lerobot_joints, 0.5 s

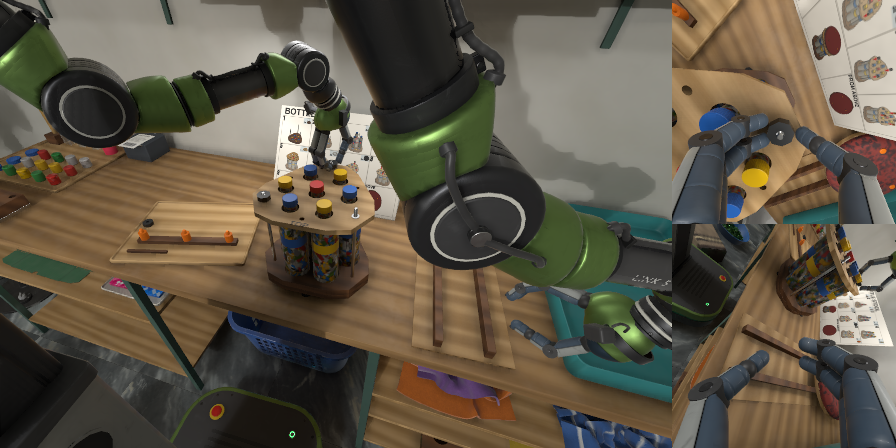R joints 78 22 57 0 -106 -121, 232 -566 178, 41 74 -54, 63 19 75, 32, tips 0 -25 145, 12 24 147, -12 24 147. L joints -42 23 74 -6 -58 -169, 535 -171 238, 0 -1 -100, 84 -54 0, 28, tips 0 21 144, 12 -25 147, -12 -22 145. Torso joints 844. Base. Camera -124 -343 604, 74 18 -64, 24 -97 0
{"right_j1.pos": 78.2, "right_j2.pos": 22.0, "right_j3.pos": 57.3, "right_j4.pos": -0.1, "right_j5.pos": -106.1, "right_j6.pos": -120.7, "right_grip.pos": 25, "right_thumb_x.pos": 0.0, "right_thumb_y.pos": -24.9, "right_thumb_z.pos": 145.4, "right_index_x.pos": 11.5, "right_index_y.pos": 24.3, "right_index_z.pos": 146.8, "right_middle_x.pos": -11.5, "right_middle_y.pos": 23.7, "right_middle_z.pos": 147.0, "left_j1.pos": -41.6, "left_j2.pos": 23.3, "left_j3.pos": 73.9, "left_j4.pos": -6.5, "left_j5.pos": -57.6, "left_j6.pos": -169.3, "left_grip.pos": 22, "left_thumb_x.pos": 0.0, "left_thumb_y.pos": 21.3, "left_thumb_z.pos": 144.2, "left_index_x.pos": 11.5, "left_index_y.pos": -25.3, "left_index_z.pos": 146.6, "left_middle_x.pos": -11.5, "left_middle_y.pos": -22.5, "left_middle_z.pos": 144.9, "t1.pos": 844.1, "forward.pos": 0.0, "left.pos": 0.0, "turn_left.pos": 0.0}

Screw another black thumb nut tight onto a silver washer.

{"right_j1.pos": 78.2, "right_j2.pos": 22.0, "right_j3.pos": 57.3, "right_j4.pos": -0.1, "right_j5.pos": -106.0, "right_j6.pos": -120.7, "right_grip.pos": 25, "right_thumb_x.pos": 0.0, "right_thumb_y.pos": -24.5, "right_thumb_z.pos": 145.6, "right_index_x.pos": 11.5, "right_index_y.pos": 24.5, "right_index_z.pos": 146.7, "right_middle_x.pos": -11.5, "right_middle_y.pos": 23.6, "right_middle_z.pos": 147.0, "left_j1.pos": -46.7, "left_j2.pos": 29.9, "left_j3.pos": 63.5, "left_j4.pos": -36.6, "left_j5.pos": -77.3, "left_j6.pos": -110.9, "left_grip.pos": 25, "left_thumb_x.pos": 0.0, "left_thumb_y.pos": 24.6, "left_thumb_z.pos": 145.4, "left_index_x.pos": 11.5, "left_index_y.pos": -25.2, "left_index_z.pos": 146.1, "left_middle_x.pos": -11.5, "left_middle_y.pos": -23.5, "left_middle_z.pos": 145.2, "t1.pos": 844.1, "forward.pos": -0.1, "left.pos": -0.1, "turn_left.pos": 0.0}
